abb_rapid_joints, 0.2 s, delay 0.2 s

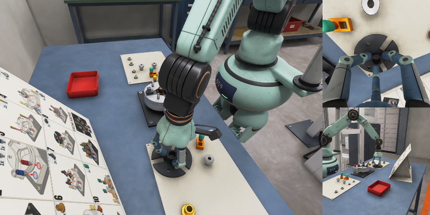R joints -33 40 95 -6 39 8, 437 293 27, 0 0 -100, 87 49 0, 29, tips 0 -22 147, 20 12 146, -20 11 147. Torso joints 298. Base. Camera 565 538 453, -25 -69 -68, -95 30 4
MoveAbsJ [-33.0,40.1,95.5,-5.5,39.2,7.5], vmax, fine, tool0;
g_MoveTo 29.0;
Set_thumb [0.0,-21.6,146.6];
Set_index [20.3,11.9,146.3];
Set_middle [-19.8,10.6,146.6];
Set_torso [298.3];
Set_base [0.0,0.0,0.0];

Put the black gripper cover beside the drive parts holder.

MoveAbsJ [-33.0,40.2,95.5,-5.5,39.1,7.5], vmax, fine, tool0;
g_MoveTo 48.7;
Set_thumb [0.0,-33.3,146.2];
Set_index [27.3,15.9,146.3];
Set_middle [-27.5,16.0,146.3];
